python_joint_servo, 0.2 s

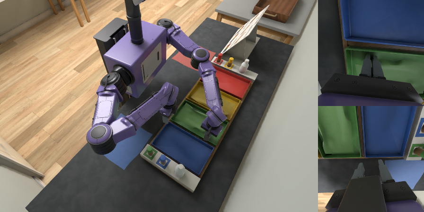R joints 108 64 77 142 -50 -104 105, 322 -176 937, 0 0 -100, 8 -100 0, 44. L joints 84 -14 82 43 60 98 -72, 544 -117 836, 0 0 -100, -99 17 0, 8. Torso joints 709. Base. Camera 555 -632 1800, -30 48 -83, 87 50 -3
right.servo_j([1.879, 1.118, 1.349, 2.479, -0.875, -1.818, 1.829])
right.gripper.move(0.044)
left.servo_j([1.469, -0.250, 1.437, 0.751, 1.056, 1.714, -1.259])
left.gripper.move(0.008)
torso.move(0.709)
base.move(0.000, 0.000, 0.000)

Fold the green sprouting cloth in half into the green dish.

right.servo_j([1.877, 1.118, 1.349, 2.475, -0.876, -1.817, 1.825])
left.servo_j([1.483, -0.255, 1.439, 0.735, 1.063, 1.727, -1.278])
left.gripper.move(0.005)
